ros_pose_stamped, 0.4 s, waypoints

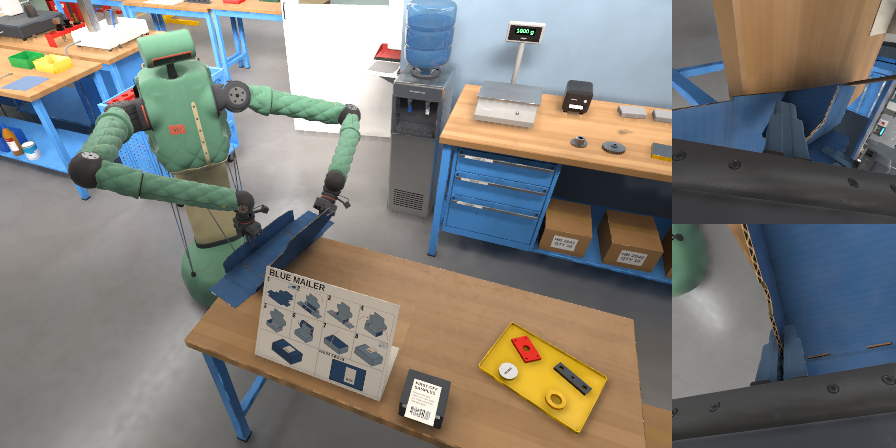R 712 121 51, -1 -1 -100, 86 51 -1, 3. L 727 392 47, 47 -58 -66, 34 -57 75, 0. Base. Camera 2010 26 1212, -72 25 -65, 36 93 -4
right_pose: {position: {x: 0.7116, y: 0.1209, z: 0.0508}, orientation: {x: -0.493, y: -0.870, z: 0.006, w: 0.001}}
right_gripper: {position: 0.0027}
left_pose: {position: {x: 0.7269, y: 0.3921, z: 0.0470}, orientation: {x: 0.873, y: 0.264, z: 0.156, w: 0.380}}
left_gripper: {position: 0.0000}
base: {forward: 0.0000, left: 0.0000, turn_left: 0.000}

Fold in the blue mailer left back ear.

right_pose: {position: {x: 0.7117, y: 0.1204, z: 0.0484}, orientation: {x: -0.494, y: -0.870, z: 0.009, w: 0.002}}
right_gripper: {position: 0.0003}
left_pose: {position: {x: 0.7240, y: 0.3415, z: 0.0531}, orientation: {x: 0.879, y: 0.291, z: 0.214, w: 0.311}}
left_gripper: {position: 0.0003}
base: {forward: -0.0001, left: -0.0001, turn_left: 0.001}
